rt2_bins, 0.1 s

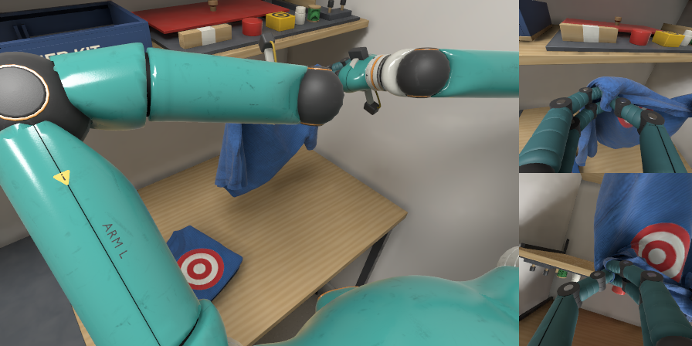R 543 -103 473, 92 20 -35, -32 89 -32, 0, tips 0 4 141, 12 8 144, -12 12 146. L 511 70 479, 94 9 -34, 12 -99 5, 0, tips 0 10 145, 12 -7 145, -12 -2 147. Base. Camera -33 230 738, 72 -25 -65, -30 -95 3

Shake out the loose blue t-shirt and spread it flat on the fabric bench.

0 128 128 128 128 128 128 255 128 128 128 128 128 128 128 128 128 128 128 128 128 128 128 255 128 128 128 128 128 128 128 128 128 128 128 128
